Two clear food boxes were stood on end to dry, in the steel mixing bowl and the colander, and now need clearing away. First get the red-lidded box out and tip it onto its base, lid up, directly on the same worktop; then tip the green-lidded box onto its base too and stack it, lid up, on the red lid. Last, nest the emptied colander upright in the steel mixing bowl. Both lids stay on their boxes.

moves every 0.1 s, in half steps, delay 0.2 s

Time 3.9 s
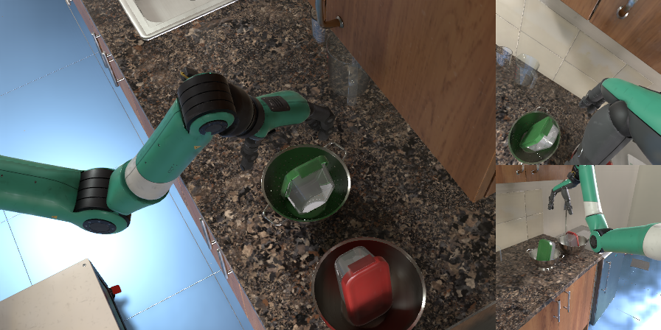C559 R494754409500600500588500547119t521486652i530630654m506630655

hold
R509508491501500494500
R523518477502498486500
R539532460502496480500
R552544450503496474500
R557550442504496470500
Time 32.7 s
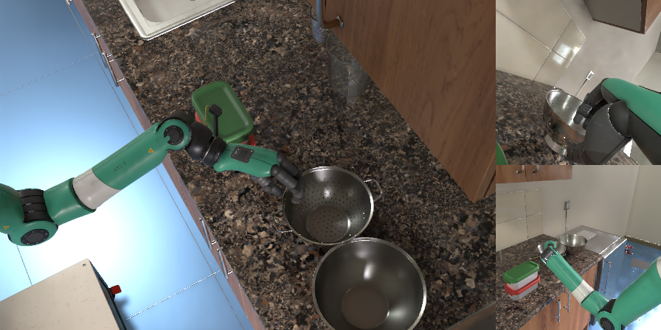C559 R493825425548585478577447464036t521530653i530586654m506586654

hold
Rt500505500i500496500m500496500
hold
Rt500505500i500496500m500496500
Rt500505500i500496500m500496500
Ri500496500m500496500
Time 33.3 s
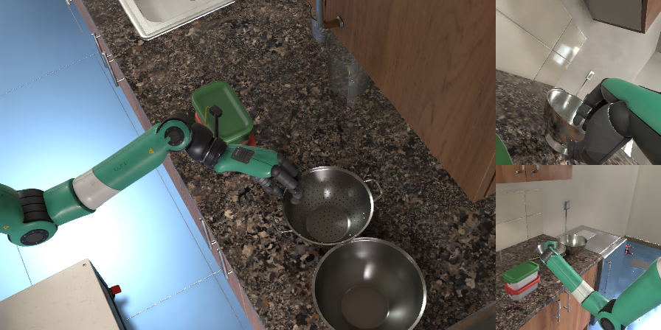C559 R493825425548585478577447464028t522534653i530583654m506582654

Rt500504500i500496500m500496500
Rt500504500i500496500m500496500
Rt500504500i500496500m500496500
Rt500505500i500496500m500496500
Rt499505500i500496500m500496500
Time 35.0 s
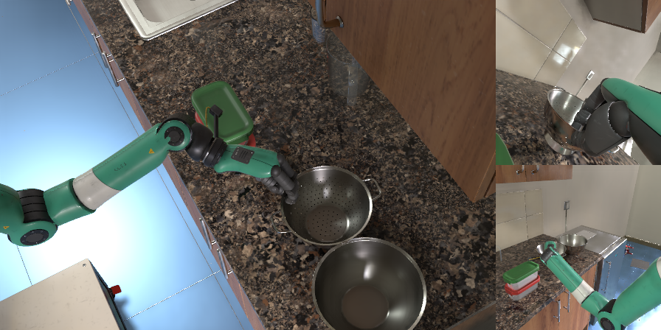C559 R493825425548585478577447464000t521550652i529568654m505569654

R497418508500496500500
R497402508
R498396502500494498500
R501402490498492498500t504526489i501481492
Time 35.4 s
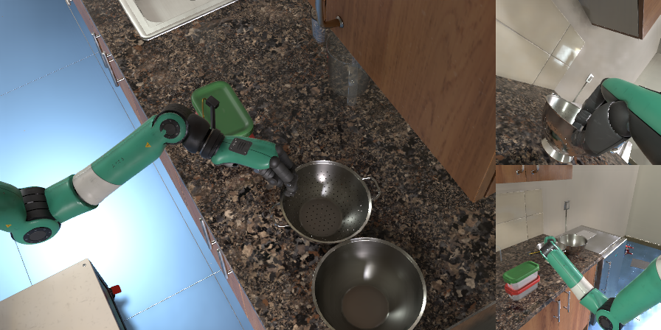C559 R493815426548585479578447466000t521550652i528569654m505569655

R511416459498492498500
R520436432500490498500
R525464412500488498500
R526482404498488498500
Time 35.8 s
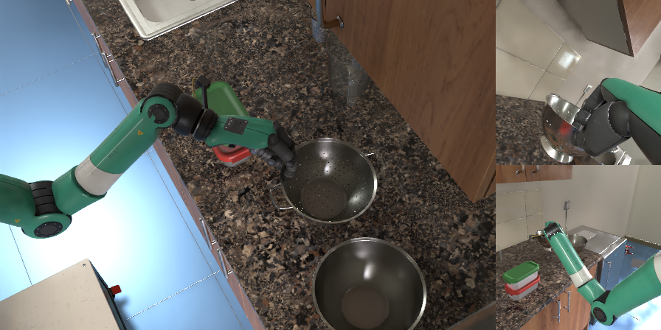C559 R494794422550584481579446470000t521550652i530568655m505569655

R528490401498488498500
R528490399500488496500
R528492399500488496500
R528494401500490496500
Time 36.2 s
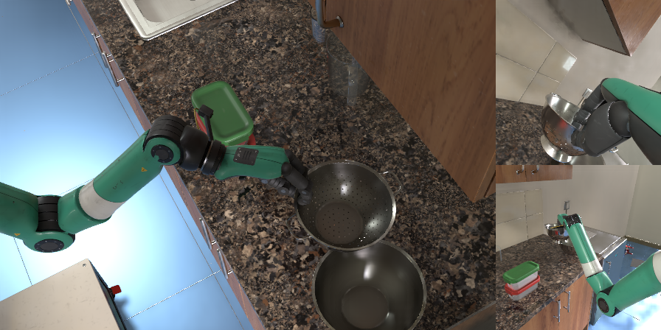C559 R500788402552584485581446478000t522550652i530568655m505569655

R528496403500490496500
R525502408498490498500
R516528433498492498500
R508550465t503526489i499481491m501489494
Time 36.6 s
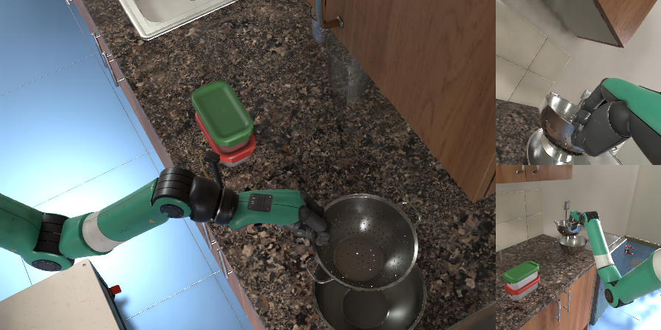C559 R506787380554584491582445485000t522550652i530568655m505569655

R504552486
R500538496500500498500
R500518500
R500504500
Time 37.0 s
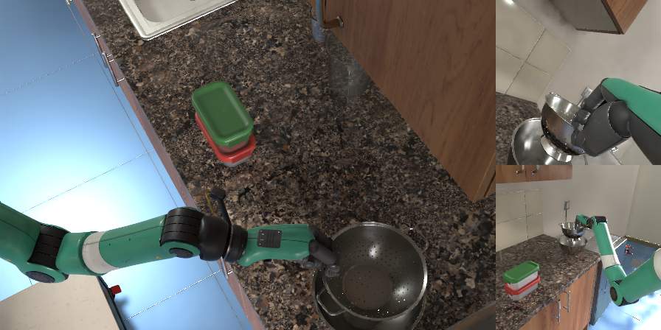C559 R509797370555583492583445489000t522550652i531568654m505569655

R500500502500500498500
hold
hold
R500520500500500500500
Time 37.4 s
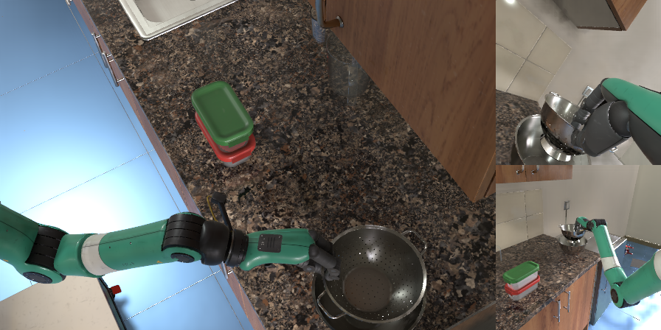C559 R509799370555583492582444489000t522550652i532568654m505569655

R500542500502500502500
R500552500503500504500
R500550500
R500544500502500502500
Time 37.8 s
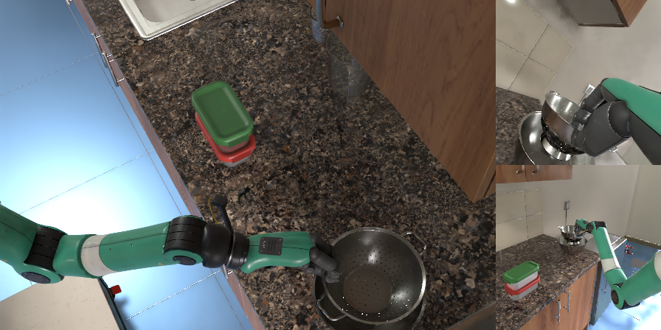C559 R509803370554584493583445488000t522550652i532568654m505569655

R500536502
R500530502
R500526500
R500514500m501488493
